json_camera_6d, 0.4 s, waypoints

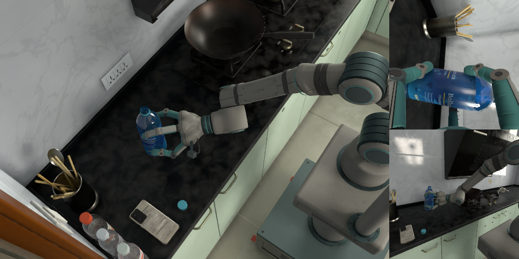R -147 18 1254, -97 17 19, -24 -89 -39, 90, tips 0 -64 179, 35 15 177, -56 29 179. Camera 2047, -10 -50 -86
{"arm": {"position": [-0.147, 0.018, 1.254], "rotation": [-0.101, 0.425, -0.899, -0.239, -0.888, -0.393], "gripper": 0.090, "thumb": [0.000, -0.064, 0.179], "index": [0.035, 0.015, 0.177], "middle": [-0.056, 0.029, 0.179]}}

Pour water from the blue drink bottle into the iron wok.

{"arm": {"position": [-0.083, -0.055, 1.276], "rotation": [-0.266, 0.363, -0.893, -0.129, -0.932, -0.340], "gripper": 0.075, "thumb": [0.000, -0.063, 0.179], "index": [0.027, 0.015, 0.175], "middle": [-0.045, 0.026, 0.178]}}
